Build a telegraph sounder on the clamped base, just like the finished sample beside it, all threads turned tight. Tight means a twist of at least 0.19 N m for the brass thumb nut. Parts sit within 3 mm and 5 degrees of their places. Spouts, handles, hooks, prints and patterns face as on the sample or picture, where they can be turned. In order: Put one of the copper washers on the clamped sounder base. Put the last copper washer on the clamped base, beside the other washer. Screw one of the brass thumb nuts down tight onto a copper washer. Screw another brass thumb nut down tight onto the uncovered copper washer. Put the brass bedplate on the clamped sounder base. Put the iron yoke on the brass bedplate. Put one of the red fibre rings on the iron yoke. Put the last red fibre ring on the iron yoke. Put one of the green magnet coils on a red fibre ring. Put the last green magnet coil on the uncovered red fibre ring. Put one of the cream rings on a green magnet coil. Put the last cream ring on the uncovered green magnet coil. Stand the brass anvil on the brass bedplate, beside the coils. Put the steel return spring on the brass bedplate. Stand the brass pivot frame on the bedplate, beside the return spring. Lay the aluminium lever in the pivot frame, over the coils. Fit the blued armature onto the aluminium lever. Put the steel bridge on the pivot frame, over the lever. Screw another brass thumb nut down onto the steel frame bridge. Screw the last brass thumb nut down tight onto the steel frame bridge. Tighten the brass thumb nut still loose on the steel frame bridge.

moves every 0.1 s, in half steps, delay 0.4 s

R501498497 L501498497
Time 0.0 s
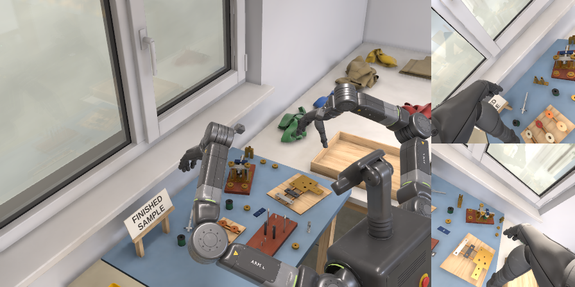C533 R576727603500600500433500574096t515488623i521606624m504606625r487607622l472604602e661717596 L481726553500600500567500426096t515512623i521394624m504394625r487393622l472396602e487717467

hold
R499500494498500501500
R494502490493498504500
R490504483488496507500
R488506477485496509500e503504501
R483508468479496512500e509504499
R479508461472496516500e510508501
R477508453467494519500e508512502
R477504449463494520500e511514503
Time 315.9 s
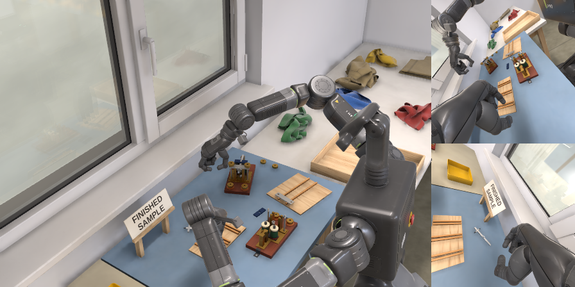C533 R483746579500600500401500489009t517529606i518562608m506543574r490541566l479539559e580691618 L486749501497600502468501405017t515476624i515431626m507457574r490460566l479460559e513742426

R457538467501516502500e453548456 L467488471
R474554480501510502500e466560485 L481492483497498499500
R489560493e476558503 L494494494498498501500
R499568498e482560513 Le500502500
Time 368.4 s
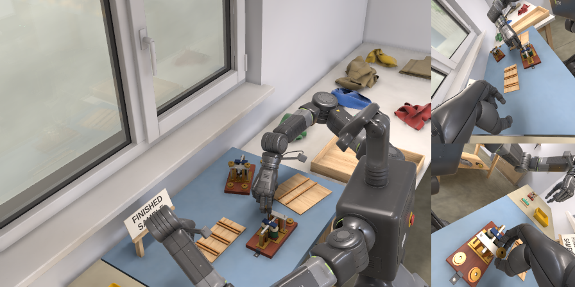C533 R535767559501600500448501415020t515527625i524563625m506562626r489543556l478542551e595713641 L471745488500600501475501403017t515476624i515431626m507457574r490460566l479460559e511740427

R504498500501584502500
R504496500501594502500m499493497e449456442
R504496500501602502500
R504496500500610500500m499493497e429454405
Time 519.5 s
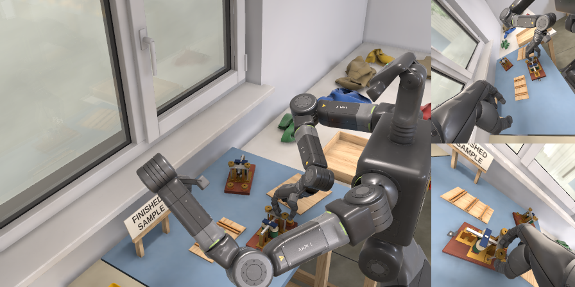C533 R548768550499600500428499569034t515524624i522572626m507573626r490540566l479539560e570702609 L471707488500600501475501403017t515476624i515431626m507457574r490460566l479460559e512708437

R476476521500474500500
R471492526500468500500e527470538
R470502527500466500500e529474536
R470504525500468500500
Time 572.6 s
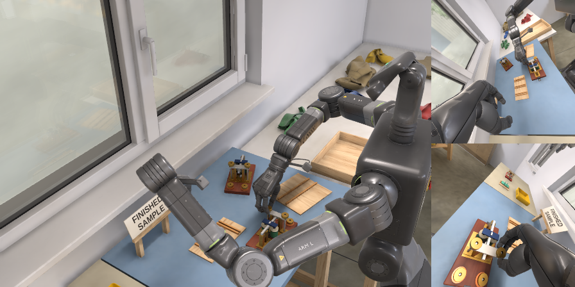C533 R535768559500600499424500435015t510531624i524560625m506561626r490541557l478541552e601709637 L471707488500600501475501403017t515476624i515431626m507457574r490460566l479460559e512708437

R502498499500518500500t513530488i496486495m501485493r500501499
hold
hold
R505498497500502500500t513530487i497484493m500487493
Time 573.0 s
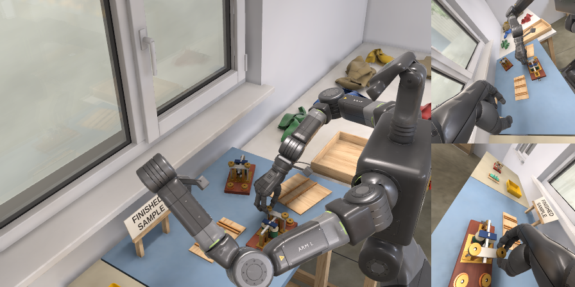C533 R535768559500600499412500452014t511531624i525561625m504559625r490542556l478542551e601712636 L471707488500600501475501403017t515476624i515431626m507457574r490460566l479460559e512708437

hold
hold
Rt512526490i498485494m500489494
Rt506513497i499493498m500495498
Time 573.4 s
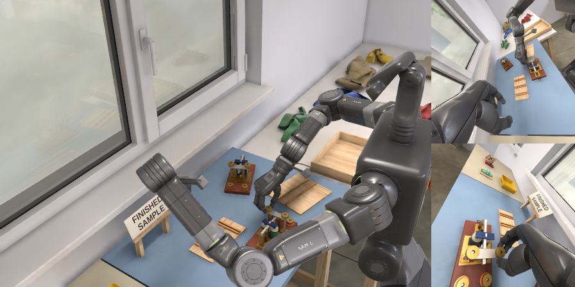C533 R535768559500600499411500455014t512531624i523562626m505558624r490543556l478542550e601713636 L471707489500600501475501403017t515476624i515431626m507457574r490460566l479460559e512708437

Rt500499500i500500501m500501500
Ri500501500
Rt501499500i500502500m500501500
Rt501499500i500502500m500502500
Rt501497500i500504500m500503500
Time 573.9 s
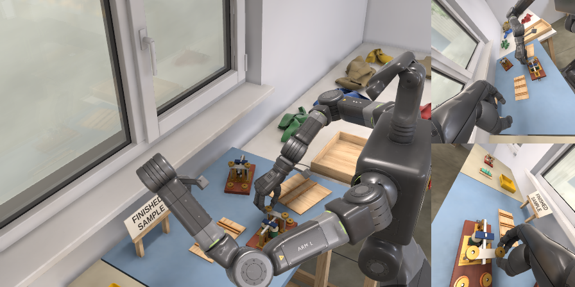C533 R535768559500600500410499456016t511530624i523563626m505559625r490543555l478542550e601713636 L471707489500600501475501403017t515476624i515431626m507457574r490460566l479460559e512708437

Rt503494500i500505500m501509500r500498504l500498504
Rt503496500i500503500m501510500l500499503
Rt502499500m501506500r500498507l501498505
Rm501501500l501499502
Rt501501500r500500504l500500502
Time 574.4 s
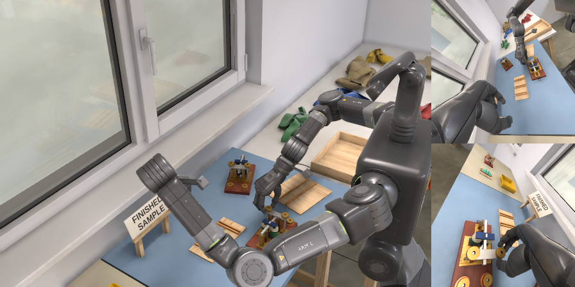C533 R535768559500600499410500456023t512526624i523567626m505563625r490543556l478542551e601713636 L471707488500600501475501403017t515476624i515431626m507457574r490460566l479460559e512708437

Rr500500502l500500502
Rr500500502
Rr500500502l500500502
hold
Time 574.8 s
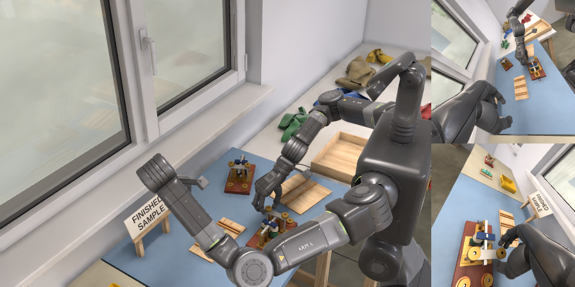C533 R535768559500600499410500456030t514524624i523569626m506570625r490540563l478540555e601713636 L471707488500600501475501403017t515476624i515431626m507457574r490460566l479460559e512708437

Rl501500502
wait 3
R503490501
R503480501
R502466503
R503454510500498500500
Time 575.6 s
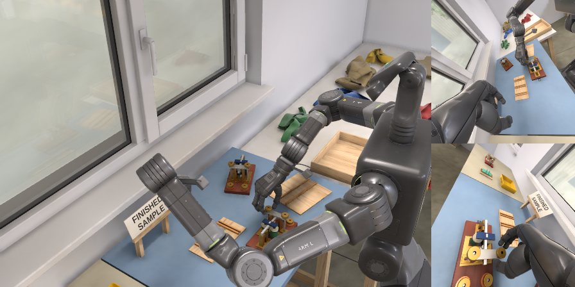C533 R535768559500600499410500456030t515524624i523569626m507570625r490540566l479540559e601713636 L471707488500600501475501403017t515476624i515431626m507457574r490460566l479460559e512708437

R509452534500496500500
R516458562500492500500
R522466587500488500500
R522474596500486500500
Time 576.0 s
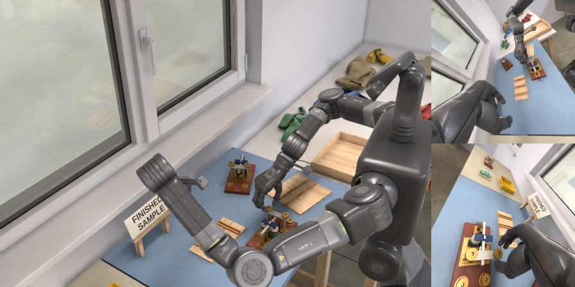C533 R535761560500600500411500455030t515524624i523569626m507570625r490540566l479540559e601709637 L471707488500600501475501403017t515476624i515431626m507457574r490460566l479460559e512708437

R523478601499486498500
R521478602499486498500
R522478603500484500500e573478517
R524480602500484500500e568482513
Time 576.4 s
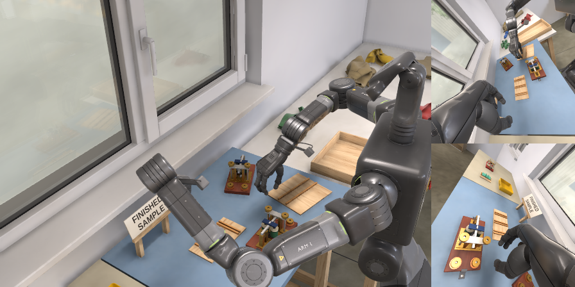C533 R538755576500600500414500449030t515524624i523569626m507570625r490540566l479540559e615702644 L471707489500600501475501403017t515476624i515431626m507457574r490460566l479460559e512708437

R524480602500484500500
R523480601500484500500
R522480599502486499500
R521480594502486499500
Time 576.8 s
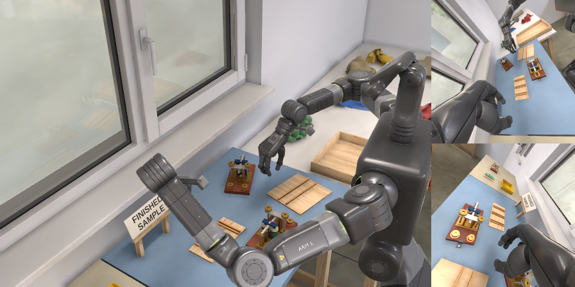C533 R543751597500600499420500440030t515524624i523569626m507570625r490540566l479540559e630698648 L471707488500600501475501403017t515476624i515431626m507457574r490460566l479460559e512708437

R519484579500488500500
R516486562500490500500
R511490542502494499500
R507492524502496499500
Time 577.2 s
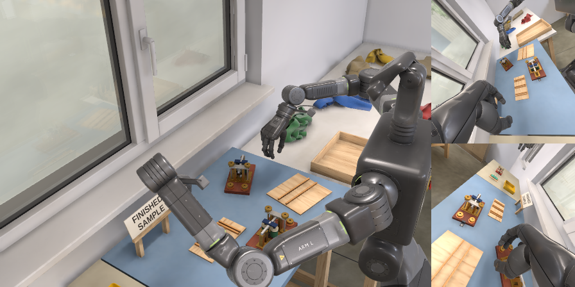C533 R547747618500600499427500432030t515524624i523569626m507570625r490540566l479540559e638698649 L471707489500600501475501403017t515476624i515431626m507457574r490460566l479460559e512708437

R504496511
hold
hold
R502498499
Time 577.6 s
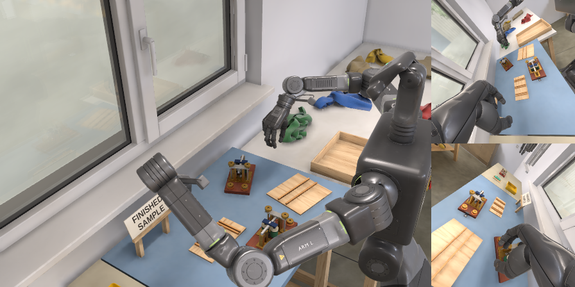C533 R549745628501600499430500428030t515524624i523569626m507570625r490540566l479540559e640698649 L471707489500600501475501403017t515476624i515431626m507457574r490460566l479460559e512708437

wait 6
R500498500
hold
R502498499
hold
hold
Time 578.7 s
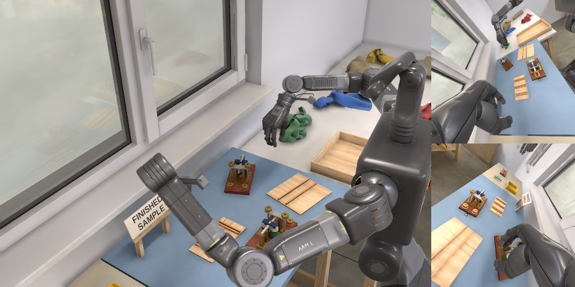C533 R549745628501600500430500428030t515524624i523569626m507570625r490540566l479540559e640698649 L471707489500600501475501403017t515476624i515431626m507457574r490460566l479460559e512708437

hold
hold
hold
hold
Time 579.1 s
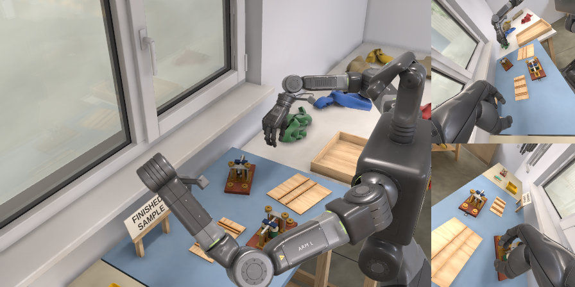C533 R549745628501600500430500428030t515524624i523569626m507570625r490540566l479540559e640698649 L471707489500600501475501403017t515476624i515431626m507457574r490460566l479460559e512708437

hold
hold
hold
hold
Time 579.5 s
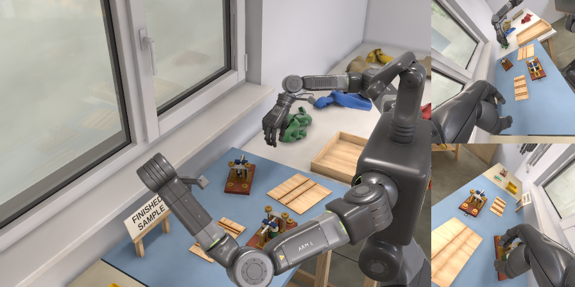C533 R549745628501600500430500428030t515524624i523569626m507570625r490540566l479540559e640698649 L471707489500600501475501403017t515476624i515431626m507457574r490460566l479460559e512708437

done
